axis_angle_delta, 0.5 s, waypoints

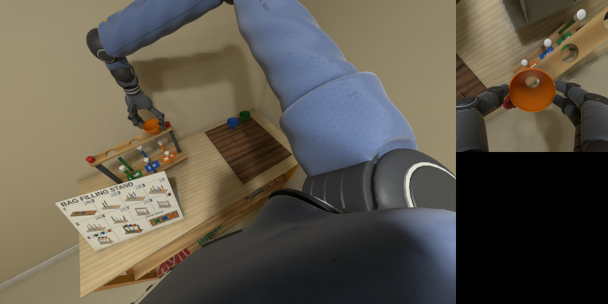R 820 -10 330, 0 0 -100, 59 81 0, 82, tips 0 -54 177, 15 51 178, -15 51 178. Base. Head -31 53. Camera 123 -43 866, 51 -31 -80, -52 -85 0

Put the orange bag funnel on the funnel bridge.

position: 0.0 0.0 -1.2; rotation: -0.94 0.33 -0.04 0.5; gripper: 6.8; thumb: 0.0 0.7 0.0; index: 0.0 -0.6 0.0; middle: 0.0 -0.6 0.0
base: 0.0 0.0 0.0
